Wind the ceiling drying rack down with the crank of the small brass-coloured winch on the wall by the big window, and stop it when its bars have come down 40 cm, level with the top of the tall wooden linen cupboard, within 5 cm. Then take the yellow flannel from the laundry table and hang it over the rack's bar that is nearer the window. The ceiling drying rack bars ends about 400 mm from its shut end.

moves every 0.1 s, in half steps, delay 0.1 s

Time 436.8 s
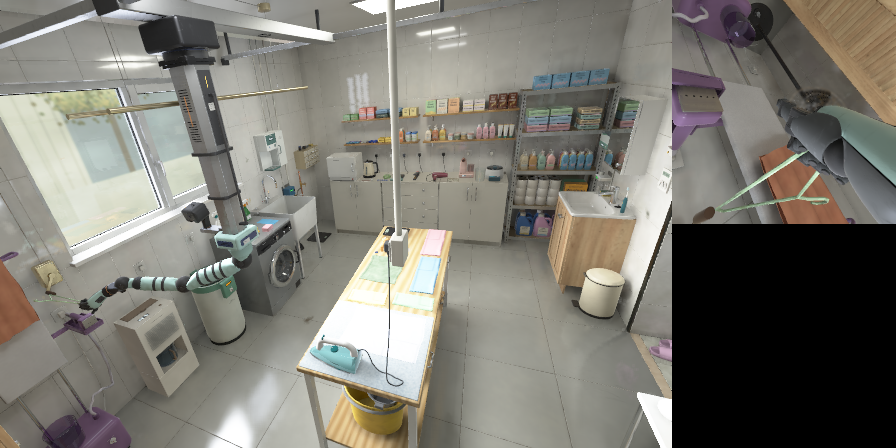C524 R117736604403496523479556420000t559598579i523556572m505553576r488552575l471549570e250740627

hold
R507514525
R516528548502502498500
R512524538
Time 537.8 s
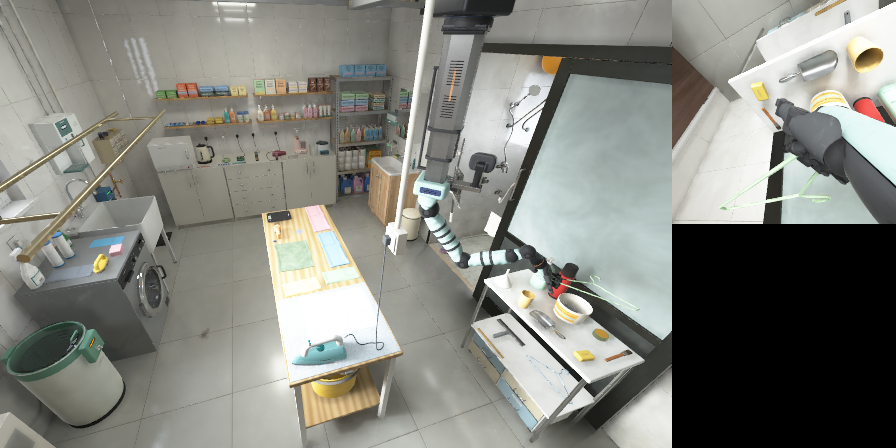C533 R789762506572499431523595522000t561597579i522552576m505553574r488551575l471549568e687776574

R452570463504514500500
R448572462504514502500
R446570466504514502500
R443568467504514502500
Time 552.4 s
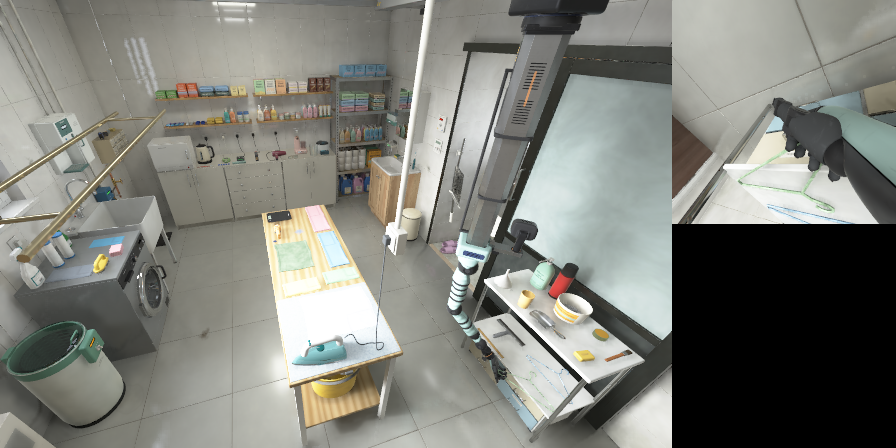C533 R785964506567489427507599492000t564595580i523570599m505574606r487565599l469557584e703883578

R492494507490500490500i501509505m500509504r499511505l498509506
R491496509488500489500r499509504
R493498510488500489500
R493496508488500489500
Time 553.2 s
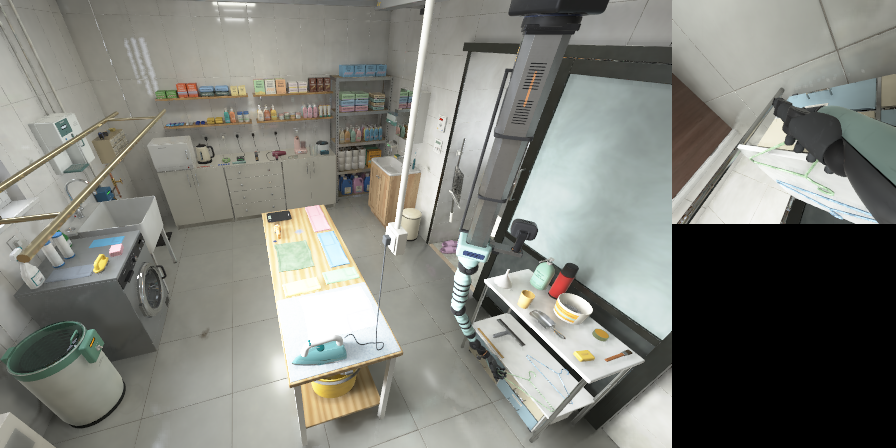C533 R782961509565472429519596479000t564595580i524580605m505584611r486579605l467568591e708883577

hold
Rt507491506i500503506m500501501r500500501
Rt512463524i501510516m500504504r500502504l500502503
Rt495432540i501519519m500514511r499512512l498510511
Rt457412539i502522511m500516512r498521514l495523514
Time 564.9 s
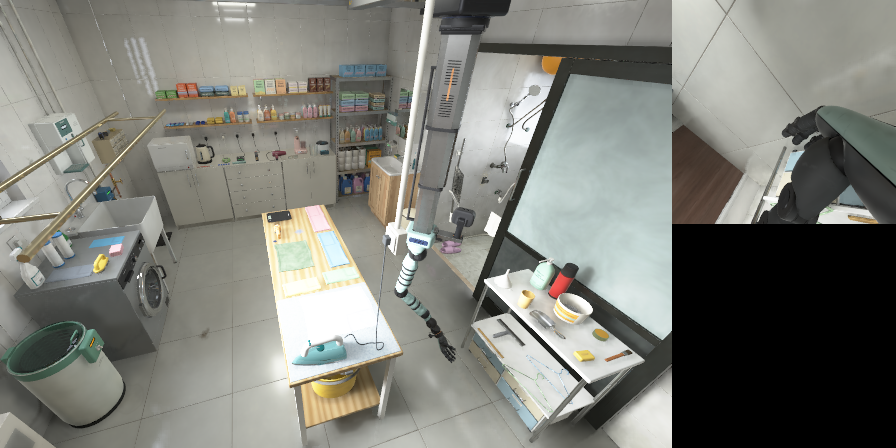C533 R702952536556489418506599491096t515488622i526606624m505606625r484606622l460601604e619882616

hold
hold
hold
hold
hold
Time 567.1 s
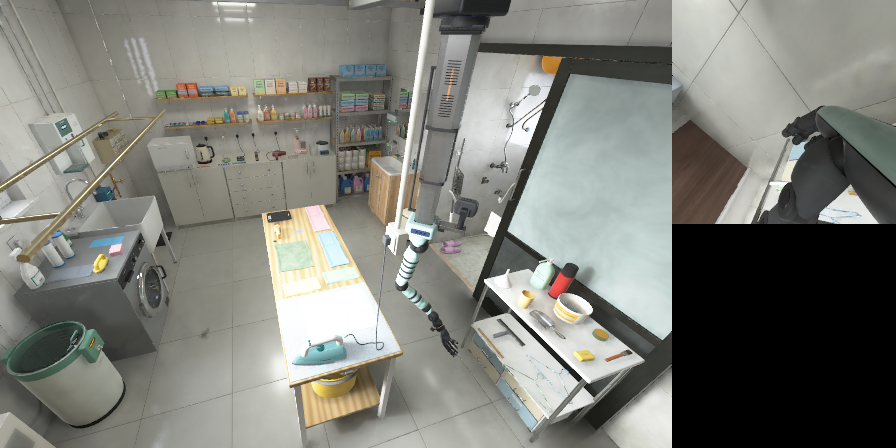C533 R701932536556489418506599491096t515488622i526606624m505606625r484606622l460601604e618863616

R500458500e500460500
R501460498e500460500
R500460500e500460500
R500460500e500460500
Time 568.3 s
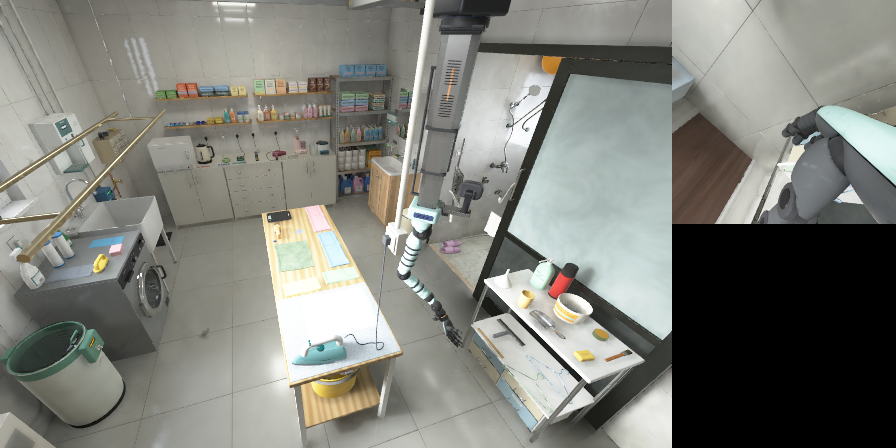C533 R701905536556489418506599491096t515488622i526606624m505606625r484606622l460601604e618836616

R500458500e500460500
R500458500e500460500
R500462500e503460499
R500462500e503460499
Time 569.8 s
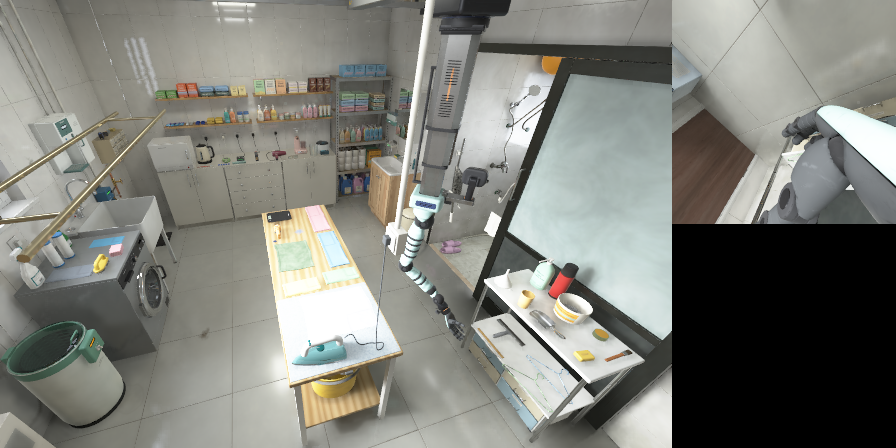C533 R701890536556489418506599491096t515488622i526606624m505606625r484606622l460601604e619820616

R500486500e500486500
R500478500e503474499
R501470498e503466499
R500462500e500462500
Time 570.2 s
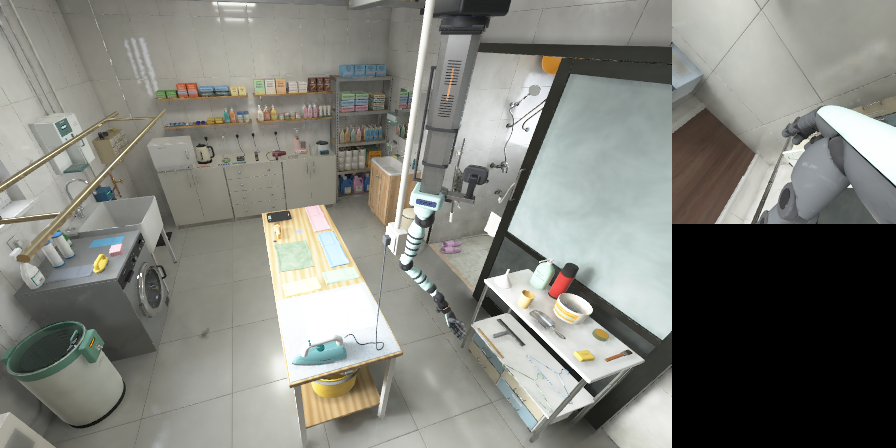C533 R701885536556489418506599491096t515488622i526606624m505606625r484606622l460601604e619815616

R500454500e497458501
R500448500e492458502
R500452500e495460502
R500458500e500460500
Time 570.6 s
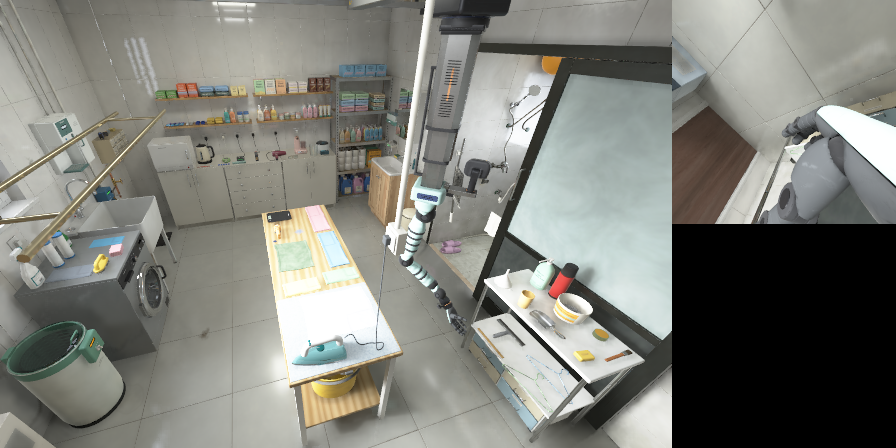C533 R701875536556489418506599491096t515488622i526606624m505606625r484606622l460601604e618806617

R500460500e501460498
R500460500e500460500
R500462500e501460498
R500460500e500460500
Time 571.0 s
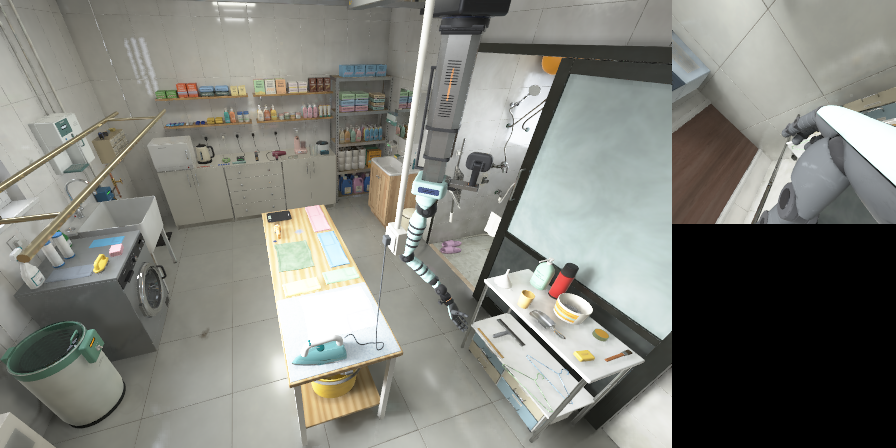C533 R701866536556489418506599491096t515488622i526606624m505606625r484606622l460601604e618797616

R500460500e500460500
R500460500e500460500
R500460500e501460498
R502458501e500460500
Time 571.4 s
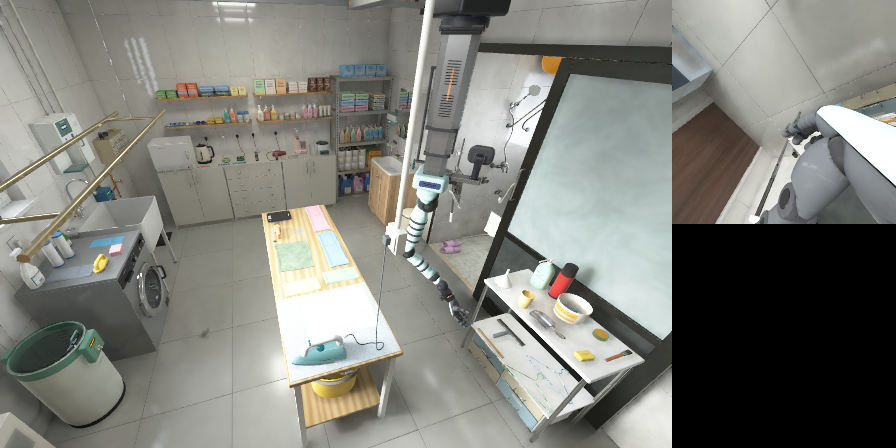C533 R701857536556489418506599491096t515488622i526606624m505606625r484606622l460601604e618788617

R500460500e500460500
R500460500e500460500
R500460500e500460500
R500460500e500460500
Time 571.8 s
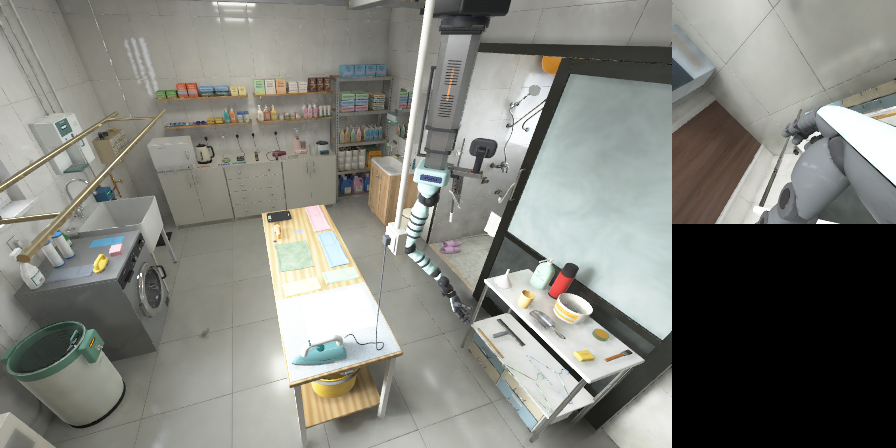C533 R701848537556489418506599491096t515488622i526606624m505606625r484606622l460601604e618779616

R500460500e500460500
R500462500e502460501
R500462500e503460499
R501460498e500460500
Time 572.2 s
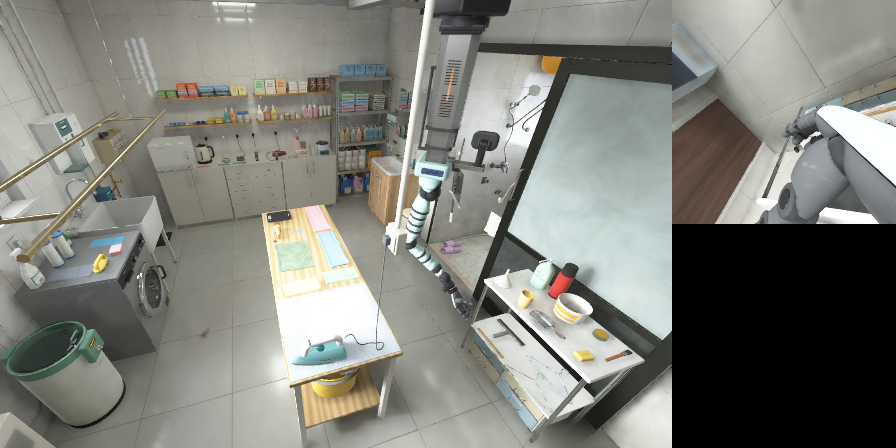C533 R701838537556489418506599491096t515488622i526606624m505606625r484606622l460601604e618770616

R500460500e500462500
R500460500e500460500
R500464500e503460499
R500472500e508462498
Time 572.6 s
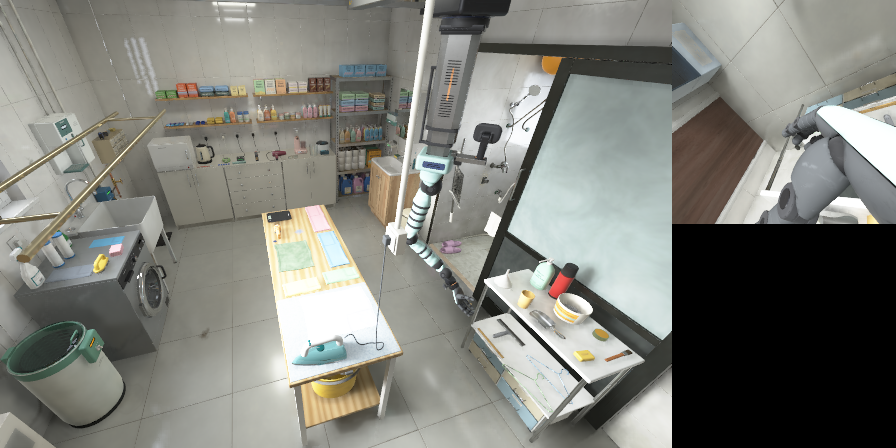C533 R701830536556489418506599491096t515488622i526606624m505606625r484606622l460601604e618761616

R500482500e506472497
R500492500
hold
hold
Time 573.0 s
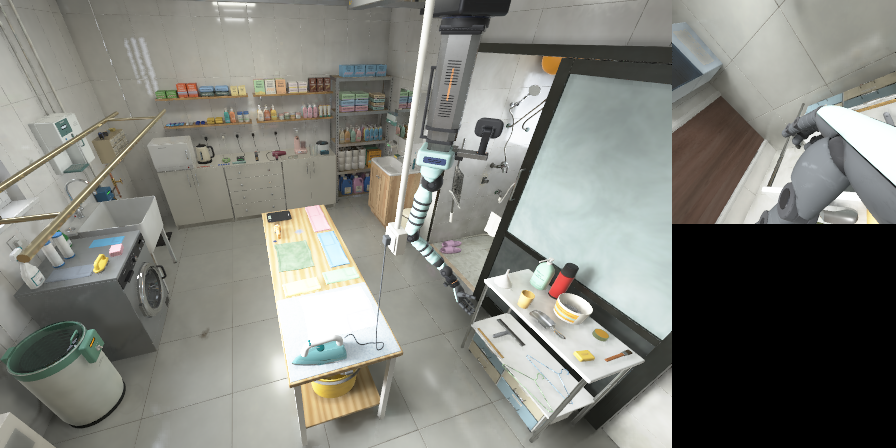C533 R702828536556489418506599491096t515488622i526606624m505606625r484606622l460601604e619757616

hold
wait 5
R513494509507504490500
R524488518518508480500
R529486522521510477500
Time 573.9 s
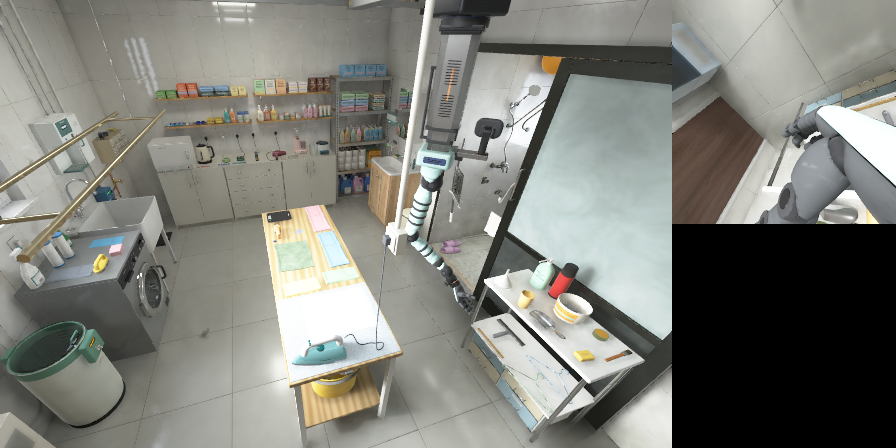C533 R703827538553490416511599495096t515488622i526606624m505606625r484606622l460601604e619757615

R526488523521510477500
R528488524521508477500
R527488526523508478500
R525490529523510478500
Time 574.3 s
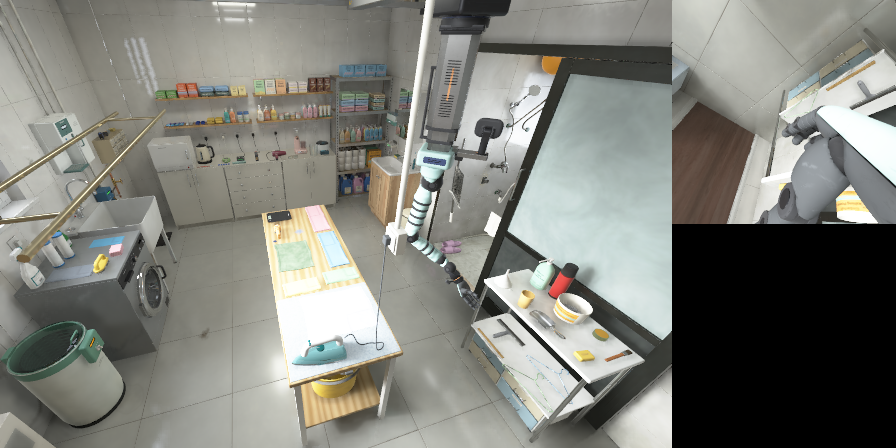C533 R709825543546496411529595510096t515488622i526606624m505606625r484606622l460601604e618757614

R527490530522510480500
R527488530522510480500
R524488531524510481500
R522488535524510481500
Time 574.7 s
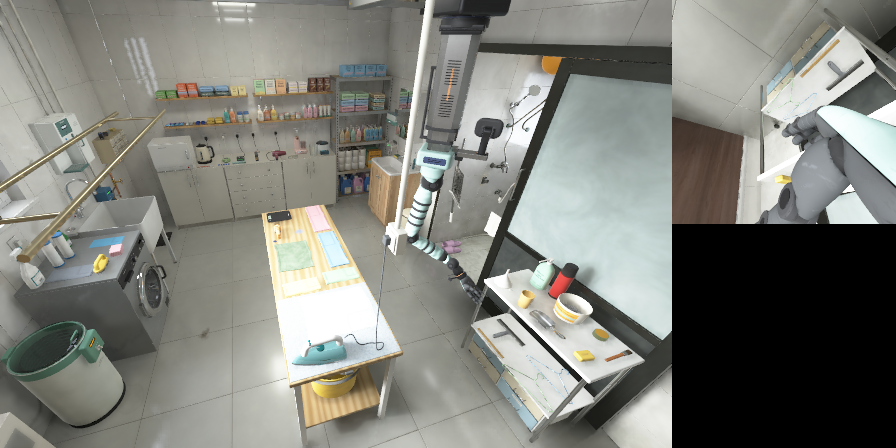C533 R715823549538505408545586523096t515488622i526606624m505606625r484606622l460601604e618757613

R522488535524510481500
R521490536526510482500
R520490538526510482500
R519488540526510482500
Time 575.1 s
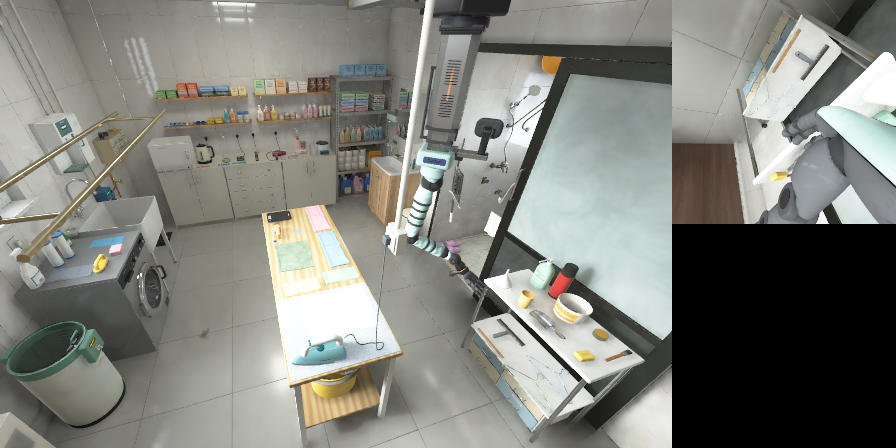C533 R719821557532518407559573535096t515488622i526606624m505606625r484606622l460601604e617757611

R518488542526512485500
R517488544528512486500
R517488544526510485500
R515488544525510487500
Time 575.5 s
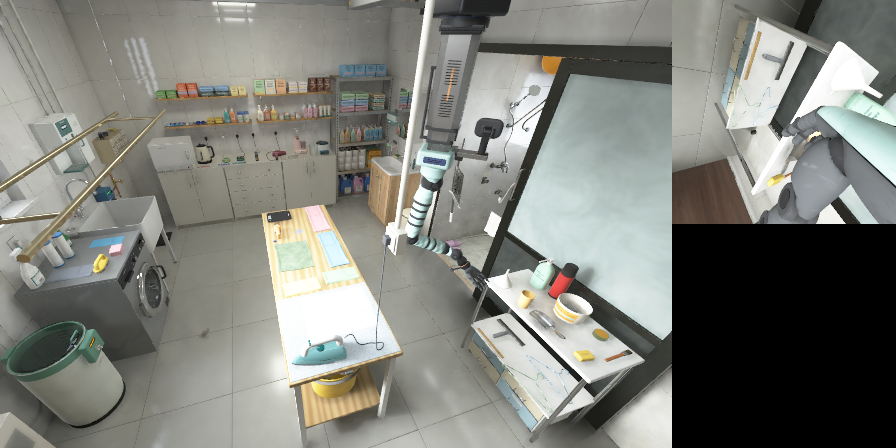C533 R723819567527533410571557542096t515488622i526606624m505606625r484606622l460601604e617757610

R514488546527512487500
R514488546529512488500
R511488547529510488500
R510486549529510488500
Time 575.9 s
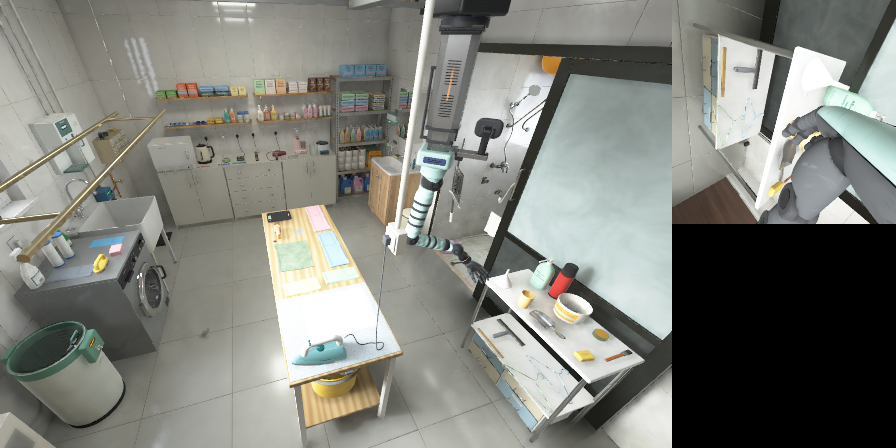C533 R726817578524549416579540546096t515488622i526606624m505606625r484606622l460601604e617757608

R509486550528512490500
R508486552528512490500
R506486551530512491500
R504484552529512493500
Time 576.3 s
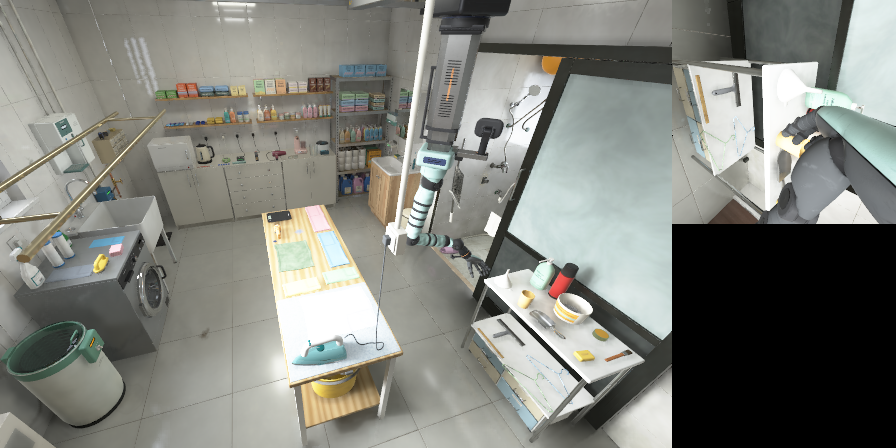C533 R728814589522564427586523545096t515488622i526606624m505606625r484606622l460601604e617757607

R503484554529512493500
R501484553531512494500
R499484552530512496500
R498482554530512496500
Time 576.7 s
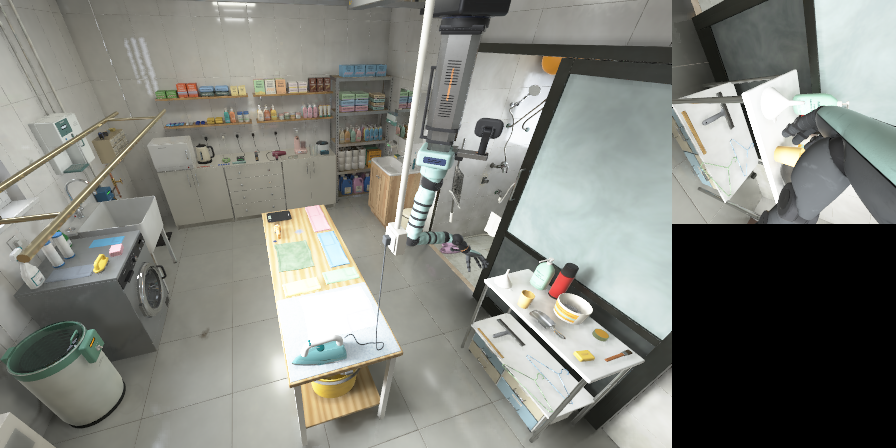C533 R729811602519579441591508540096t515488622i526606624m505606625r484606622l460601604e617757605

R497482551527510496500
R497490530516506500500
hold
hold
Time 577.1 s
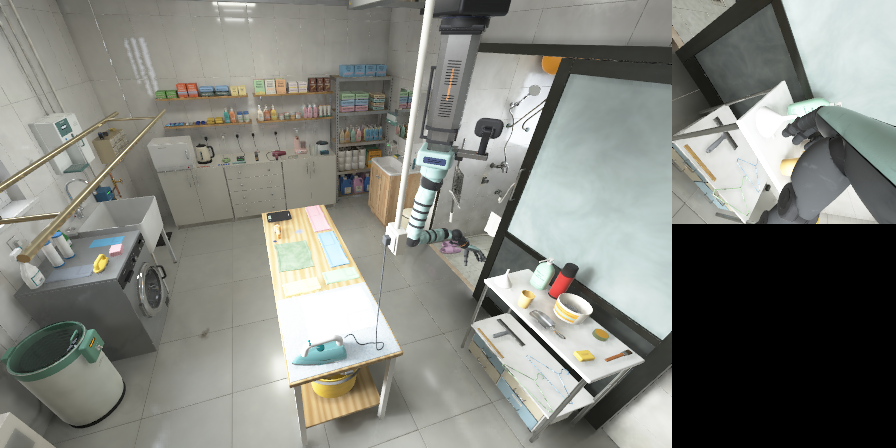C533 R728809611517587453594500535096t515488622i526606624m505606625r484606622l460601604e617757604

R500500500500500500500
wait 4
Rm500490501r500496501
Rm500466493r502474500l503488505
Ri500499500m500445471r505442479l509458502
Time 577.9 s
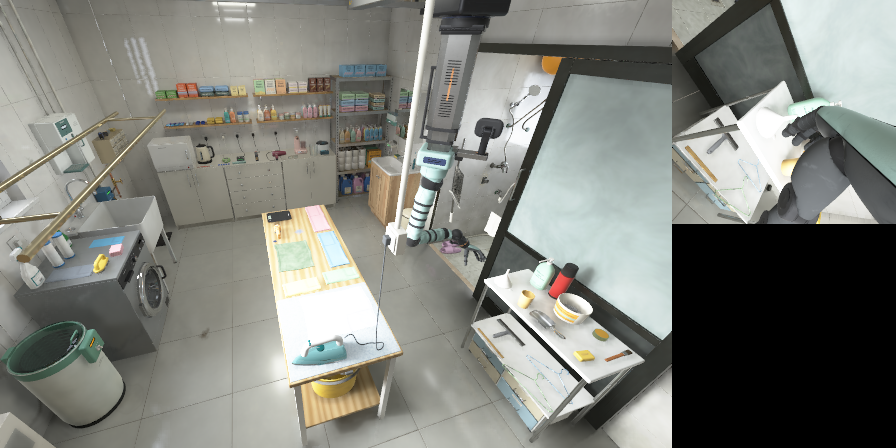C533 R728809611517587453594500535096t515488622i526606624m505593625r485598623l461599605e617757604

Rm500451456r504440453l512439479
Rm500473461r502464448l509452454
Rr500491465l503480458
Rm500498493r500499490l500497477
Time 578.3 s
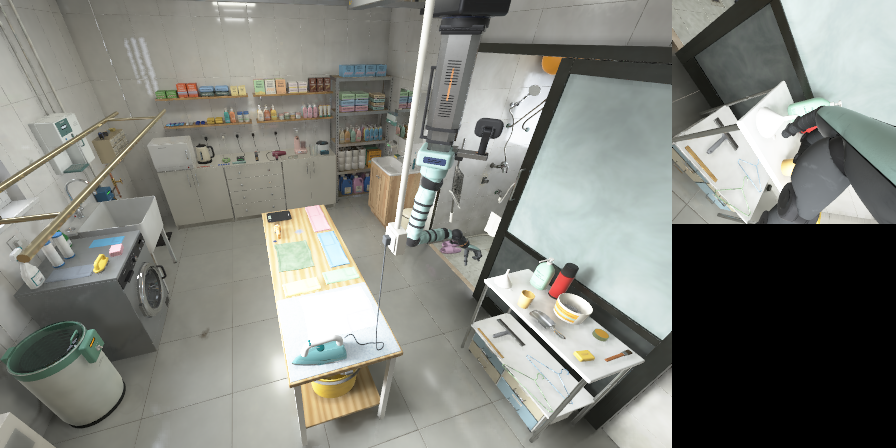C533 R728809611517587453594500535072t515487622i526605624m505544579r489540570l473537568e617757604

Rm500499495r500500496l500501492
Rm500500496l500500495
hold
Rl500500499 B500500501
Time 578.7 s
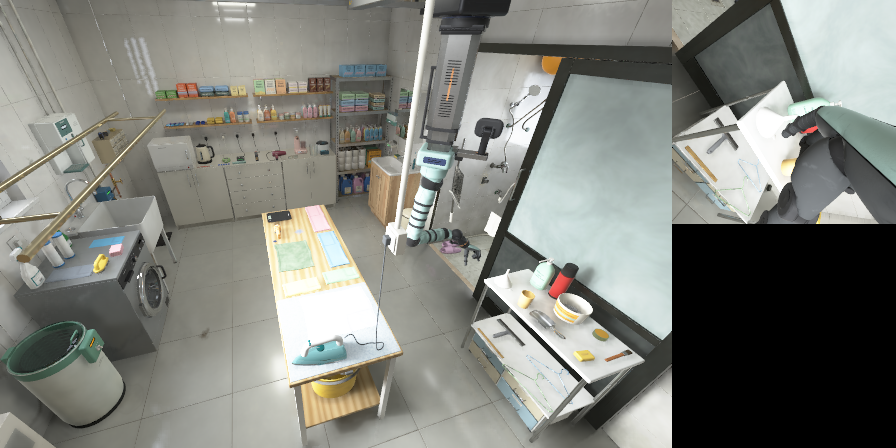C533 R728809611517587453594500535072t515488623i526605624m505544574r489540566l473537560e617757604

B498501506
B496502513
B494504520
B492505526
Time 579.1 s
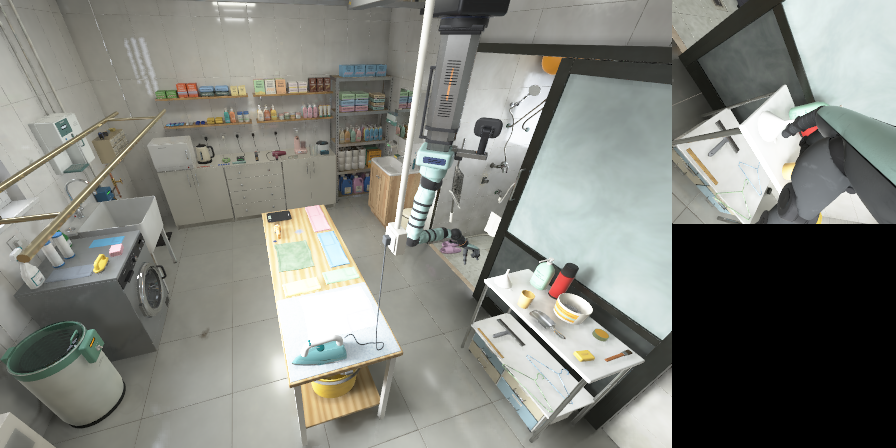C533 R727809617520587454592500540072t515488623i526605624m505544574r489540566l473537560e617757605

B490506533
B488507540
B486508546
B484509551
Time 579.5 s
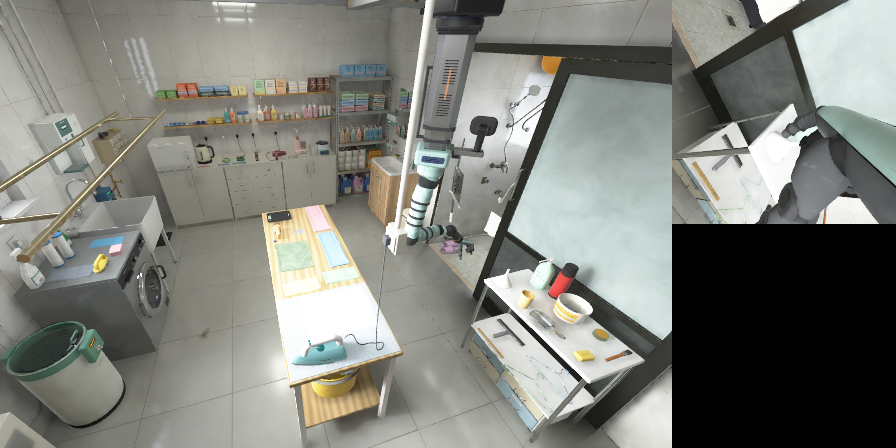C533 R722809632525586456587500549072t515488623i526605624m505544574r489540566l473537560e614757608

B482510556
B480511561
B479511566
B478512570
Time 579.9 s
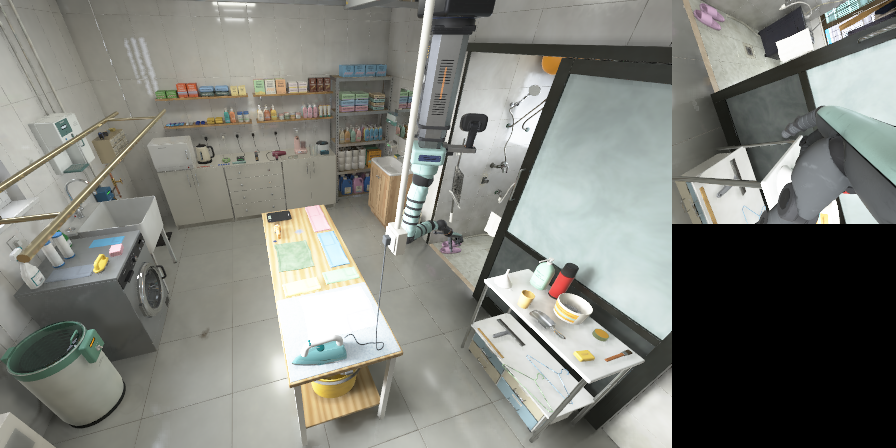C533 R711809656532586462576500565072t515488623i526605624m505544574r489540566l473537560e609757612

B477512573
B476513576
B475513579
B474513580
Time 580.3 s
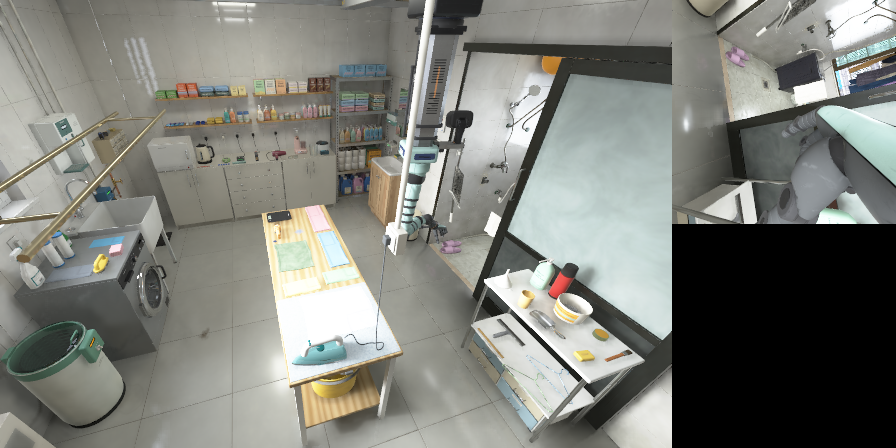C533 R690809683540586470559500581072t515488623i526605624m505544574r489540566l473537560e601757616

B474514581
B474514582
B474514582
B474513581
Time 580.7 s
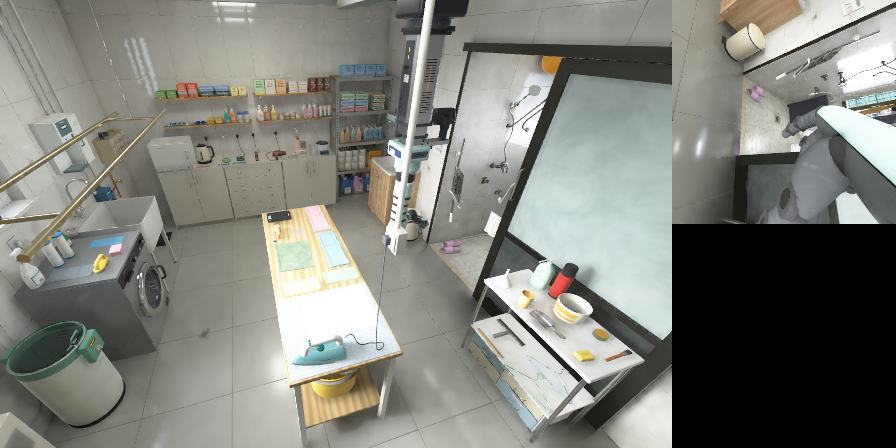C533 R662809705547586481537500593072t515488623i526605624m505544574r489540566l473537560e593757618

B474513580
B475513578
B476513576
B477512574
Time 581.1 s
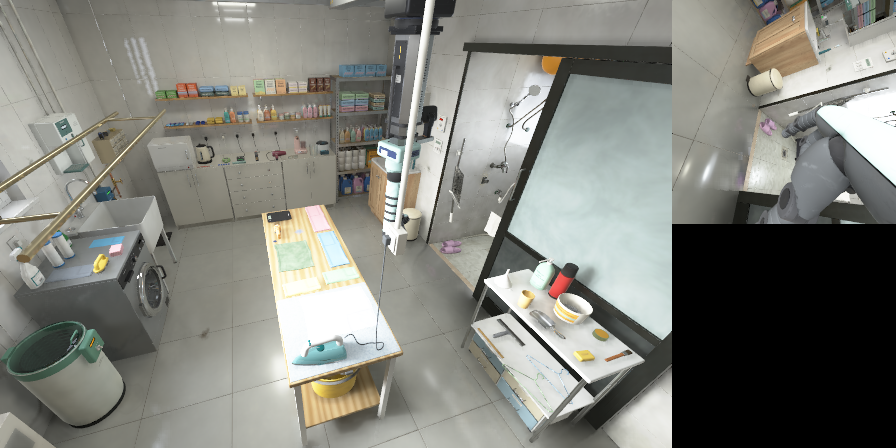C533 R630809719550586493513500599072t515488623i526605624m505544574r489540566l473537560e584757618

B478512570
B479511566
B481510561
B483510556
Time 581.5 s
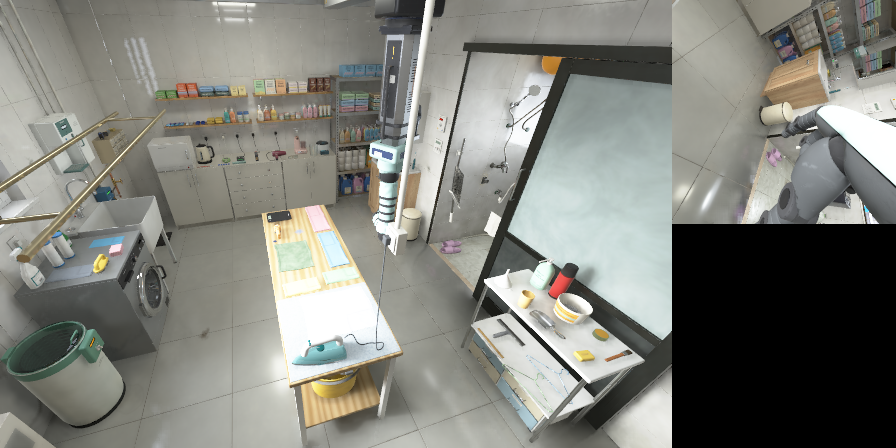C533 R601809724550586503492500600072t515488623i526605624m505544574r489540566l473537560e577757616

B484509551
B486508545
B488507539
B490506532
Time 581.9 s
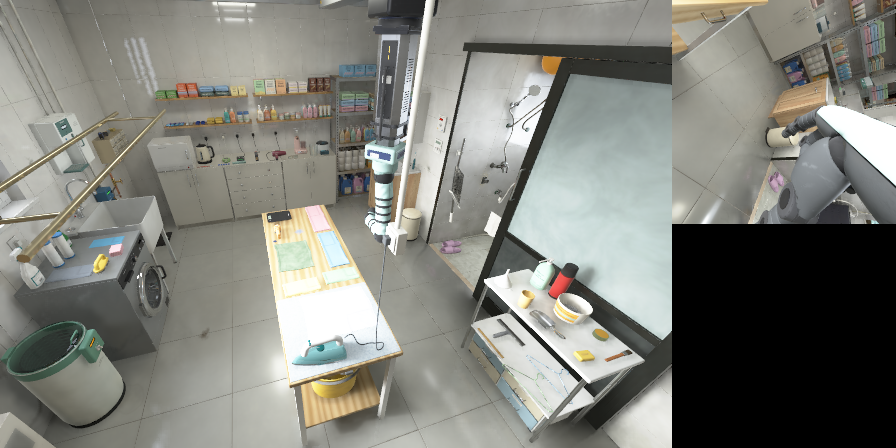C533 R581809724549586511478500598072t515488623i526605624m505544574r489540566l473537560e572757614

B492505526
B494503519
B496502513
hold
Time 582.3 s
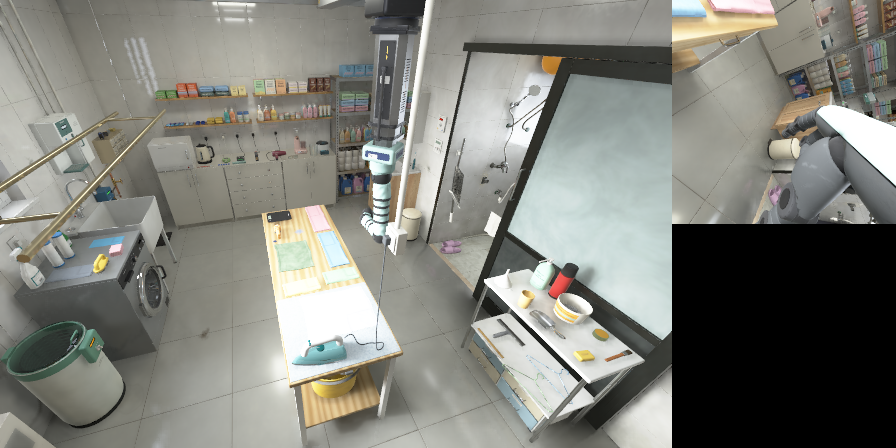C533 R572809723548586514472500596072t515488623i526605624m505544574r489540566l473537560e570757613

B499501504
B498502508
B497504515
B495506521
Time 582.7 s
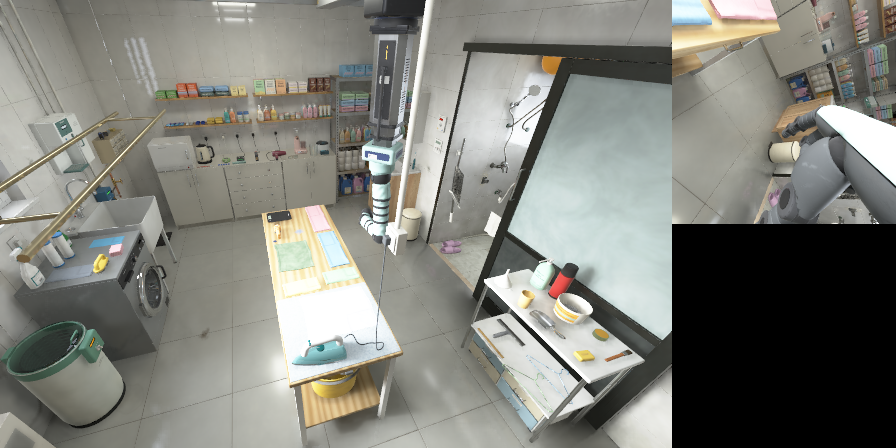C533 R569809723548587515470500595072t515488623i526605624m505544574r489540566l473537560e570757612

B494507528
B492508535
B491510541
B489511546
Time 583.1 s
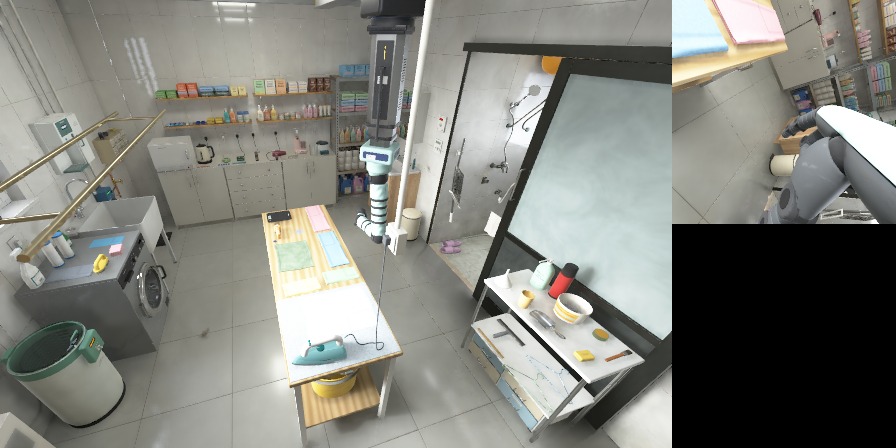C533 R554809722546586520460500592072t515488623i526605624m505544574r489540566l473537560e567757612

B488512551
B487514557
B486515562
B485516566
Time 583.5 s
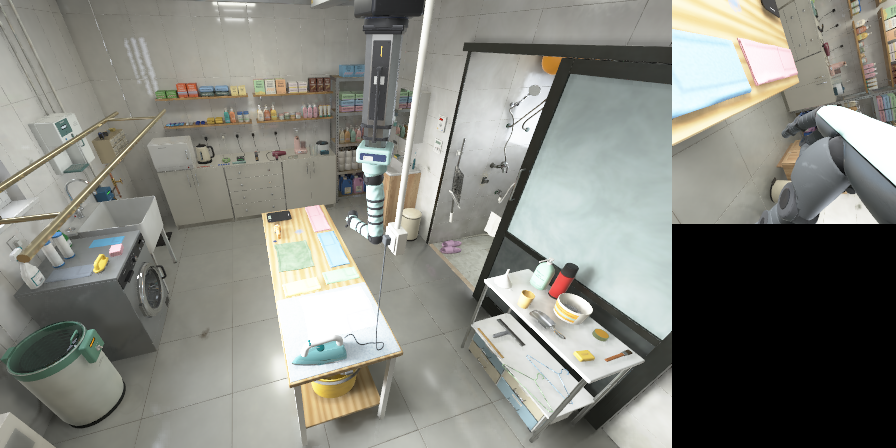C533 R530809716542586528444500583072t515488623i526605624m505544574r489540566l473537560e561757610

B484516570
B483517573
B482518576
B481518578
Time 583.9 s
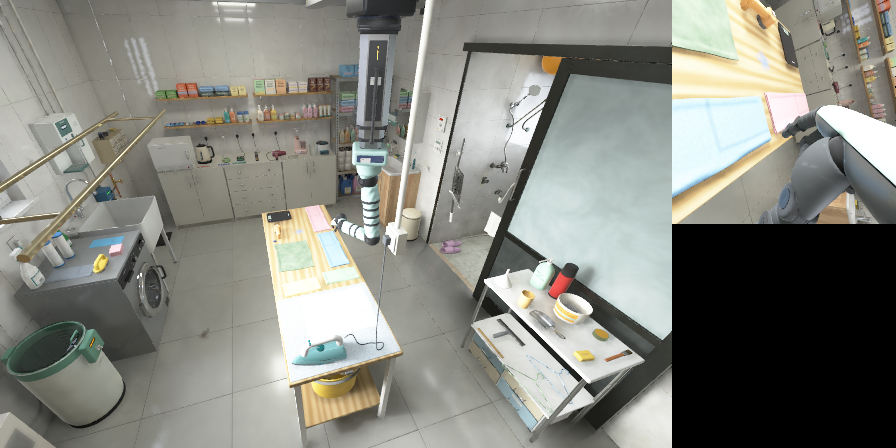C533 R501809703535586536427500569072t515488623i526605624m505544574r489540566l473537560e555757607

B481519581
B481519582
B481519582
B480519582
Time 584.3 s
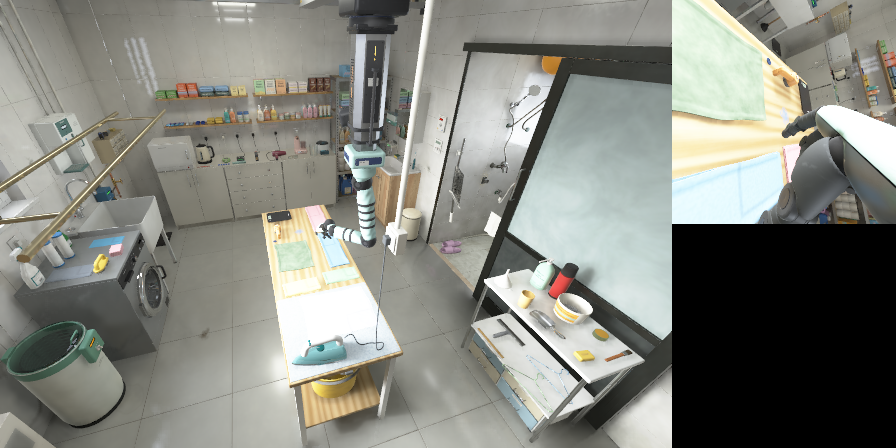C533 R473809681525586544412500548072t515488623i526605624m505544574r489540566l473537560e550757601

B480519582
B481519581
B481519580
B482518578
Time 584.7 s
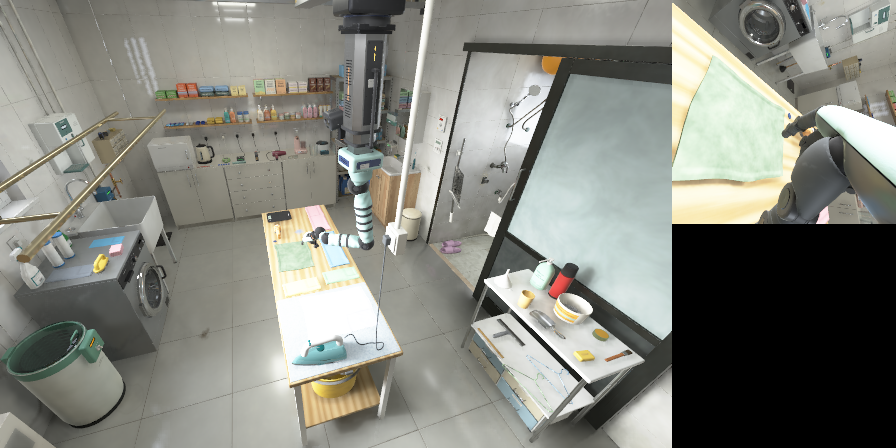C533 R451809652513586549403500525072t515488623i526605624m505544574r489540566l473537560e546757594

B482517576
B483517572
B484517569
B485515565
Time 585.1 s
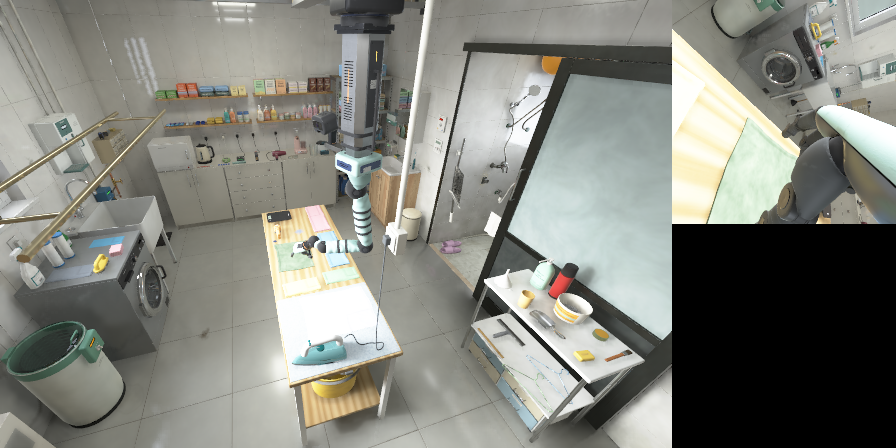C533 R438809622501586550400500502072t515488623i526605624m505544574r489540566l473537560e544757587

B486514560
B488513555
B489512550
B490511545
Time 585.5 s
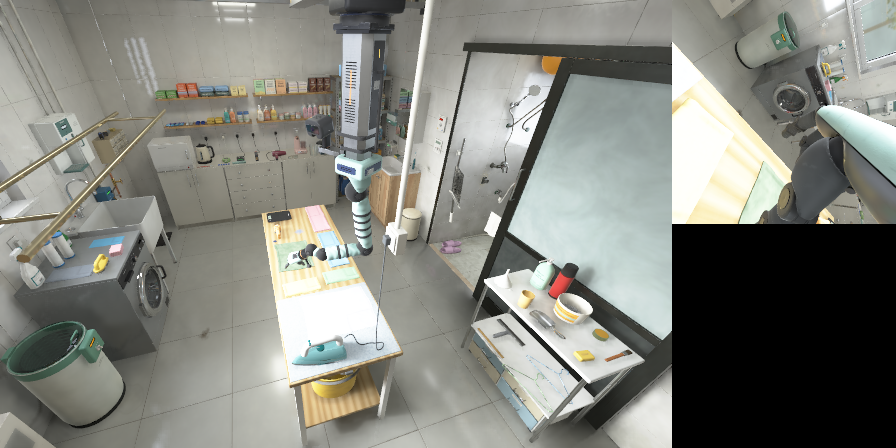C533 R433809598493586550401500485072t515488623i526605624m505544574r489540566l473537560e543757582

B491509539
B492508533
B494507527
B496505520
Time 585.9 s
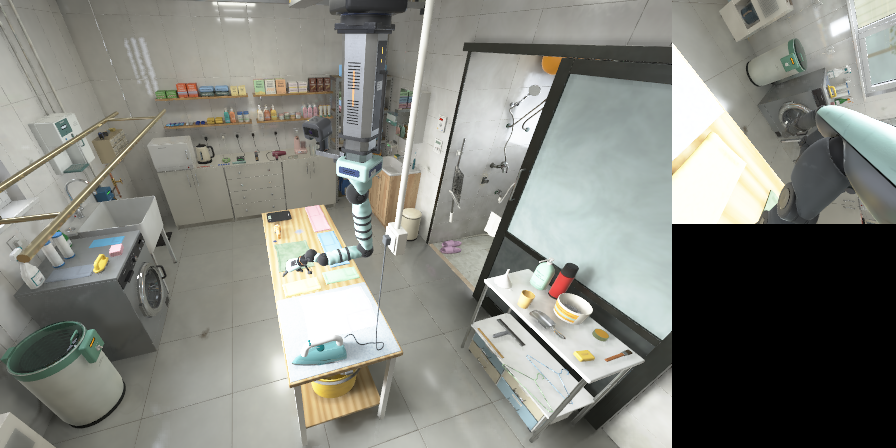C533 R433809583487586549403500474072t515488623i526605624m505544574r489540566l473537560e543757579

B497503513
B498502506
hold
hold
